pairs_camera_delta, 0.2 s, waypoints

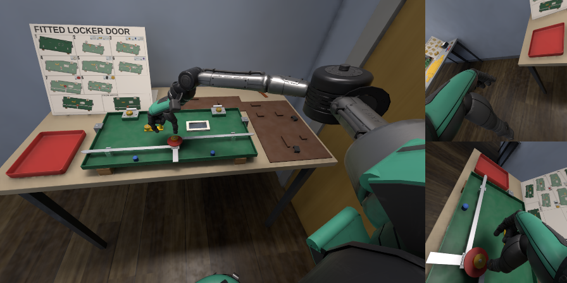R -170 -38 602, -5 71 71, -99 -14 8, 34, tips 7 9 124, 15 72 125, 6 43 74, -10 40 66, -22 39 60. L -534 132 168, -5 70 71, 76 49 -43, 96, tips 15 12 123, 21 -106 124, 4 -106 125, -13 -107 122, -28 -104 102. Base. Head -30 40. Camera 498, 5 -71 -70

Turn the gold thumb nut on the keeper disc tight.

R: position x=+30 y=+1 z=-6 rotation rx=+0.2 ry=-2.9 rz=-2.8 grip=-5 thumb thumb_x=+6 thumb_y=+7 thumb_z=+0 index index_x=+0 index_y=+0 index_z=+0 middle middle_x=+0 middle_y=+0 middle_z=+0 little little_x=+0 little_y=+0 little_z=+0 | L: position x=+1 y=+0 z=+0 | base forward=+0 left=+0 turn_left=+0.0 | head pan=+0.1 tilt=-0.1
